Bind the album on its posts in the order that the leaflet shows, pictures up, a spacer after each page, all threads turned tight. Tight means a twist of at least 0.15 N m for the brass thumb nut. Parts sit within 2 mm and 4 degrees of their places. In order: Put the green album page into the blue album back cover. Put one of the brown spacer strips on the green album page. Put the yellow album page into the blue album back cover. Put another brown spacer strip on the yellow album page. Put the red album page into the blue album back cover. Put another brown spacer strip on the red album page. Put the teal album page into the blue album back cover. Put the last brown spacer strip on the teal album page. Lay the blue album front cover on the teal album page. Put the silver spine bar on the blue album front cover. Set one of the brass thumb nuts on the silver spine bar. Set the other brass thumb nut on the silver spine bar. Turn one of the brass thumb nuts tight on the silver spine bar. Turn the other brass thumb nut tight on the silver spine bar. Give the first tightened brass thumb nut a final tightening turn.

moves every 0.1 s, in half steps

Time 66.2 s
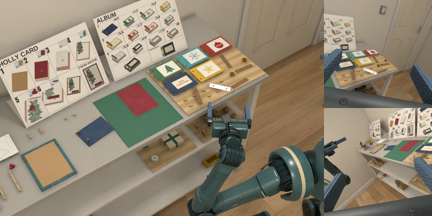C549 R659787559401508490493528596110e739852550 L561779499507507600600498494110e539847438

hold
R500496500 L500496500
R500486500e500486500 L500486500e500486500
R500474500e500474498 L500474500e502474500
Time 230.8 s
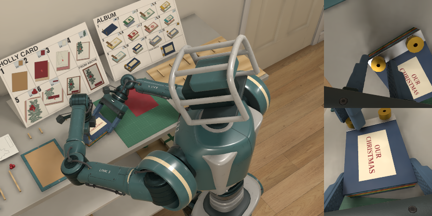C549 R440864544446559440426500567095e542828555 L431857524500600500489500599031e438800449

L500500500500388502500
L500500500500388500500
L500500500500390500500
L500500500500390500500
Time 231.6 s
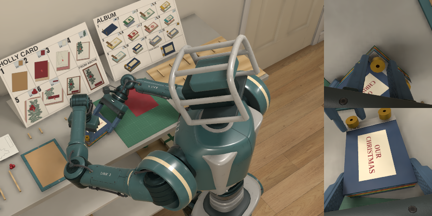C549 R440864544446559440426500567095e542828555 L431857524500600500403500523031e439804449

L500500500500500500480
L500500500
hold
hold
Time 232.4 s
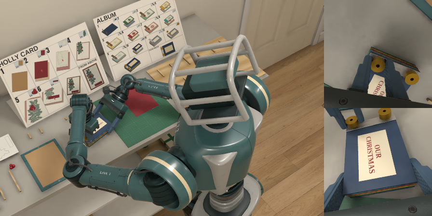C549 R440864544446559440426500567095e542828555 L431857524500600501422499562022e439803448

L502500500498612500500
L502500500500612498500
L500500500500612498500
L500500500498612500500
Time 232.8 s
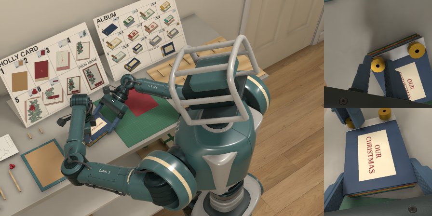C549 R440864544446559440426501567095e542828555 L431857524500600501493499600022e437800448

L500500500498612500500
L500500498498612500500
L500500498500612500500
L500500498500612500500
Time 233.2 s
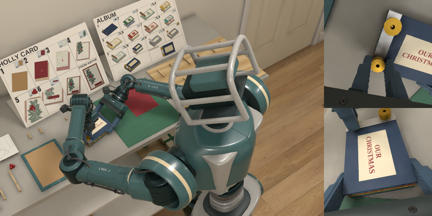C549 R440864544446559440426500567095e542828555 L431858524500600501569500572022e437797449

L500498498498612500500
L500498500498612500500
L500498500498612500500
L500498500500612500500
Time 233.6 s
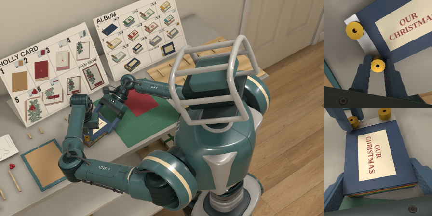C549 R440864544446559440426501567095e542828555 L431858524500600500600500497022e436795449

L500500498500612500500
L500498498500612500500
L498498498498612500500
L498498498498612500500
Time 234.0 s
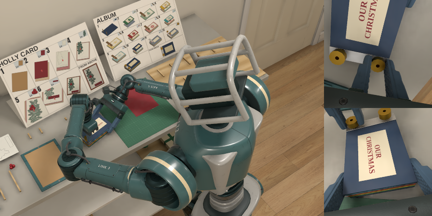C549 R440864544446559440426501567095e542828555 L431858524500600500565500424022e436793449

L498498500500612500500
L500498498500612500500
L500498498498612502500
L498498500498612502500
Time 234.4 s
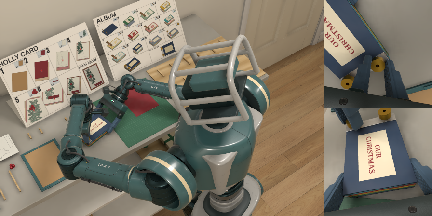C549 R440864544446559440426501567095e542828555 L431858524500600500488500401022e435792449

L498498500498612500500
L500500500498612500500
L500500500500612500500
L500498500500612500500
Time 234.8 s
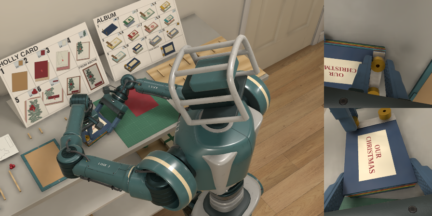C549 R440864545446559440426501568095e542828555 L431858524501600500418501442022e435790449

L500498500500588502500
L500498500500544502500
hold
hold
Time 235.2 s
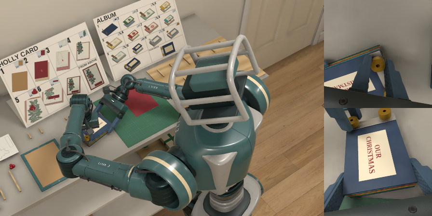C549 R440864545446559440426500567095e542828555 L431858524500600500402500479022e435790449

hold
hold
L500498502
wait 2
L500498502500500500510
L500498502500500500509
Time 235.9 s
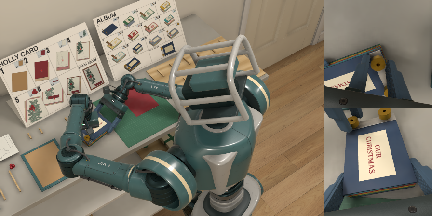C549 R440864545446559440426500567095e542828555 L431857524500600500402500479031e435790450

hold
hold
L500500498500476500500
L500500500500432500500
